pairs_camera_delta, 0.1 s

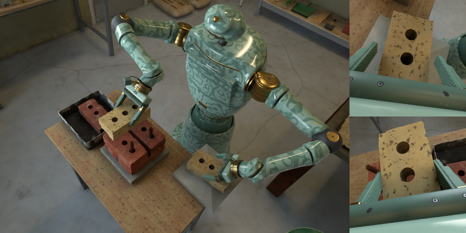R -204 -7 991, -58 80 19, -70 -60 39, 92. L 161 214 1050, -65 8 76, 56 -62 55, 110. Base. Camera 1762, 9 -62 -78

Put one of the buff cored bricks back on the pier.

R: position x=+0 y=+13 z=+20 rotation rx=-0.1 ry=-0.1 rz=+0.1 grip=-10 | L: position x=+0 y=+6 z=+10 rotation rx=-0.1 ry=+0.0 rz=+0.0 | base forward=+0 left=+0 turn_left=+0.0
